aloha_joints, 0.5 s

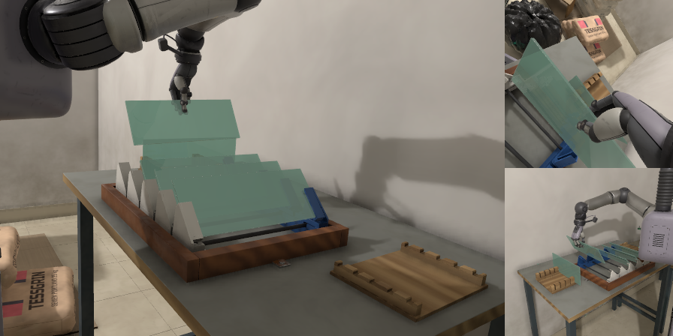R joints 118 31 66 101 -68 -68 -6, 450 -30 1008, -15 -43 -89, 33 83 -46, 0, tips 14 33 103, 20 44 105, 5 44 105, -9 36 47. Torso joints 783. Base. Camera -372 -753 1113, 83 51 -22, 54 -84 7
[2.054, 0.544, 1.152, 1.769, -1.193, -1.183, -0.106, 0.00, 0.014, 0.033, 0.103, 0.020, 0.044, 0.105, 0.005, 0.044, 0.105, -0.009, 0.036, 0.047, 0.783, 0.000, 0.000, 0.000]

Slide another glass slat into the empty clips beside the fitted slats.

[2.077, 0.541, 1.035, 1.946, -1.262, -1.282, 0.008, 0.00, 0.021, 0.076, 0.068, 0.013, 0.018, 0.088, 0.003, 0.021, 0.087, -0.009, 0.036, 0.047, 0.783, 0.000, 0.000, 0.000]
